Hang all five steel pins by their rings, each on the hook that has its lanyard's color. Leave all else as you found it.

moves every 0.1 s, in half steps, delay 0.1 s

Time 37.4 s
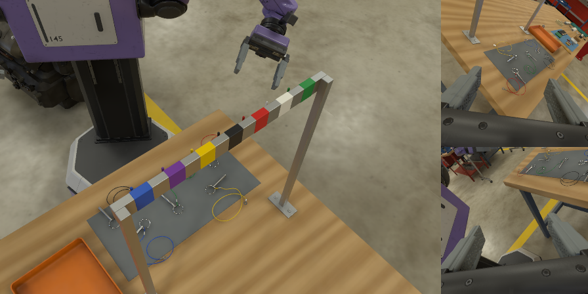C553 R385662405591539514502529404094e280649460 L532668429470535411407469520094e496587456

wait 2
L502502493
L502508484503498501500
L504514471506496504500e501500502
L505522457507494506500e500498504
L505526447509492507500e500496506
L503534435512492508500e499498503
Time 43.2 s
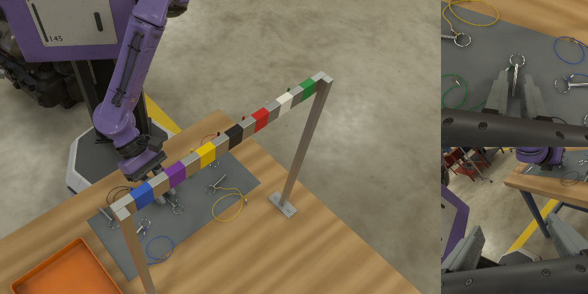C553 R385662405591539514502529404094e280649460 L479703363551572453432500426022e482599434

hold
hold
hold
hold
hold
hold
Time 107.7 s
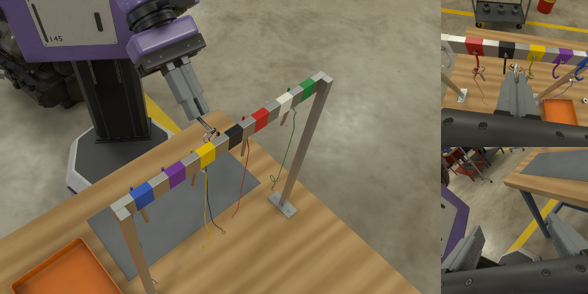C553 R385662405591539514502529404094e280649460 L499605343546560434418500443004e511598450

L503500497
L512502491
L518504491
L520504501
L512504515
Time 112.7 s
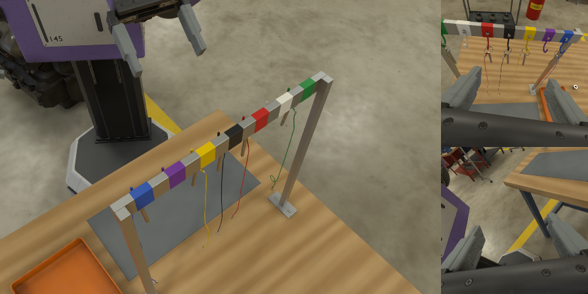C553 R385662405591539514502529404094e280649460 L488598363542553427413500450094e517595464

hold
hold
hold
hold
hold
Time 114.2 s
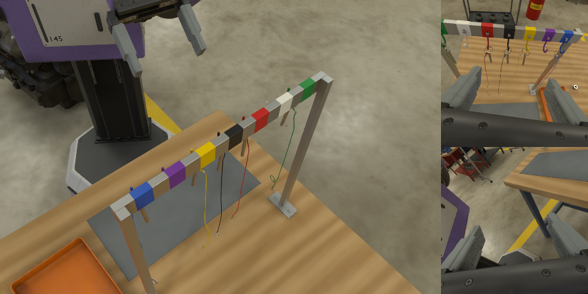C553 R385662405591539514502529404094e280649460 L488598363542553427413500450094e517595464

hold
hold
hold
hold
hold
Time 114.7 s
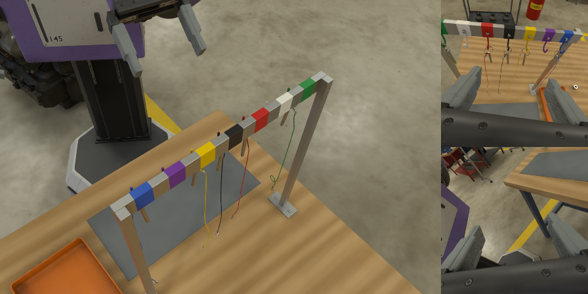C553 R385662405591539514502529404094e280649460 L488598363542553427413500450094e517595464

hold
hold
hold
hold
hold
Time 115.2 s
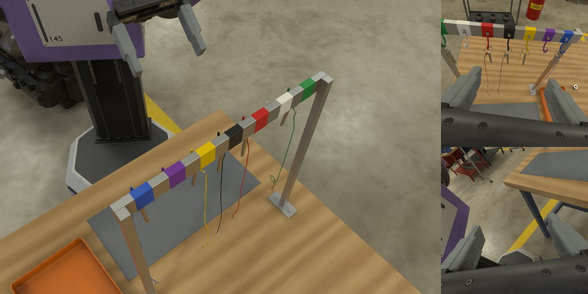C553 R385662405591539514502529404094e280649460 L488598363542553427413500450094e517595464

done
